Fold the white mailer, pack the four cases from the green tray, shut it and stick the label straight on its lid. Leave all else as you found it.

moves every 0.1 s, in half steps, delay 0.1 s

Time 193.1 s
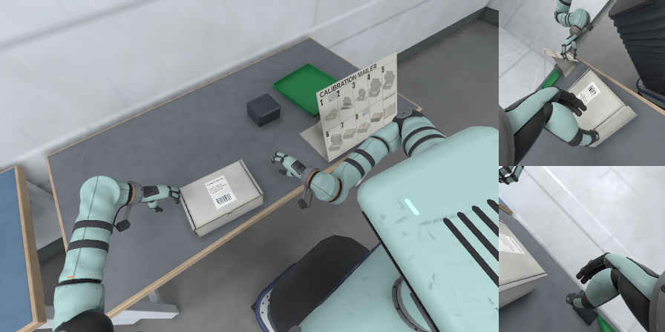C557 R517669359456577547448436556030t513518605i517560606m504561606e609630365 L432662322500600500416500445039t513487604i518435605m503435605e427615241

hold
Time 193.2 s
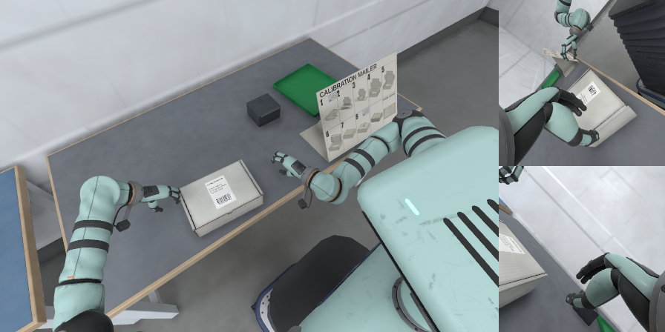C557 R517669359456577547448436556030t513518605i517560606m504561606e609630365 L432662322500600500416500445039t513487604i518435605m503435605e427615241

done
